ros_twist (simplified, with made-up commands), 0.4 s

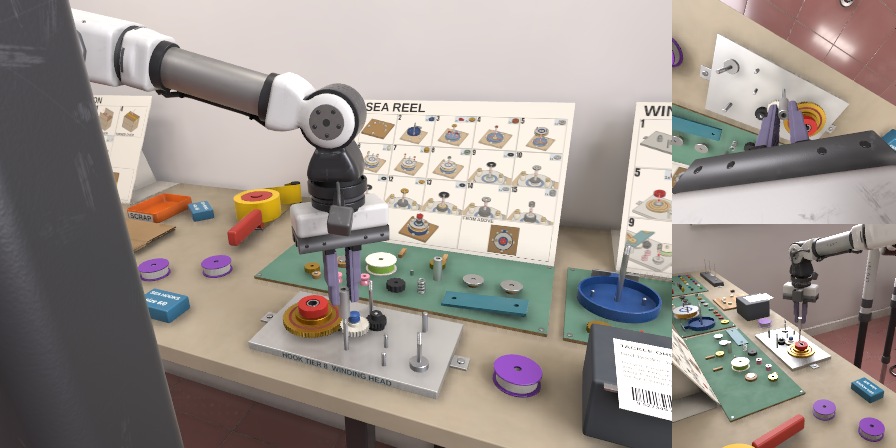R 563 -132 95, 0 0 -100, -47 88 0, 14. Base. Camera 44 -266 411, 89 24 -38, 24 -97 -5

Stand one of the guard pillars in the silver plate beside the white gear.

twist: {linear: {x: 0.000, y: 0.000, z: -0.030}, angular: {x: 0.00, y: 0.00, z: 0.00}}
gripper: {position: 0.000}
cmd_vel: {linear: {x: 0.000, y: 0.000}, angular: {z: 0.000}}
